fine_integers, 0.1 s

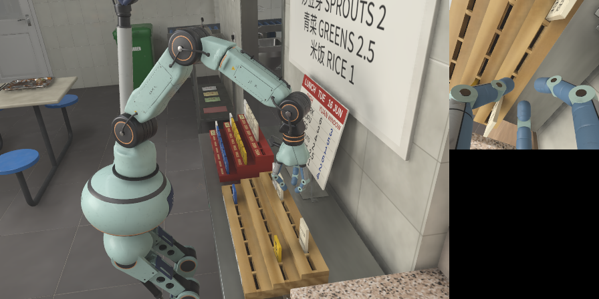R 448 -293 191, 0 1 -100, 100 1 0, 29, tips 0 -22 146, 19 12 146, -19 11 146. Base. Camera 170 -1198 815, 8 88 -46, 99 -12 -6
44787,-29326,19131,-22096,-22251,-132,2851,0,-2236,14636,1948,1170,14617,-1881,1080,14627,0,0,0

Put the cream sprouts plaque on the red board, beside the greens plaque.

44858,-34853,18738,-22152,-22313,-47,2881,0,-2256,14637,1899,1182,14624,-1847,1090,14623,-3,-2,0
